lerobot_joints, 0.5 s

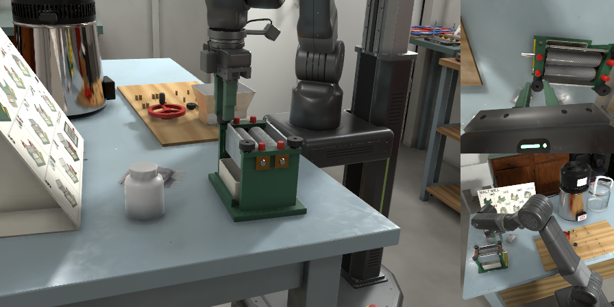R joints -48 38 69 0 73 -136, 483 369 975, 1 -1 -100, -7 100 -1, 26. Torso joints 398. Base. Camera 823 1241 1256, -35 -86 -36, -93 37 3
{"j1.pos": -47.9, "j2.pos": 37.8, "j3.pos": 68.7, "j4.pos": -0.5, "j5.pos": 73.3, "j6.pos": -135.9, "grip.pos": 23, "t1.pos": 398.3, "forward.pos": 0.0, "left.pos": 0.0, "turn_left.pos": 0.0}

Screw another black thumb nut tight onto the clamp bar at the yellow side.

{"j1.pos": -47.9, "j2.pos": 37.9, "j3.pos": 68.7, "j4.pos": -0.4, "j5.pos": 73.3, "j6.pos": -73.7, "grip.pos": 0, "t1.pos": 398.3, "forward.pos": 0.1, "left.pos": 0.0, "turn_left.pos": 0.0}
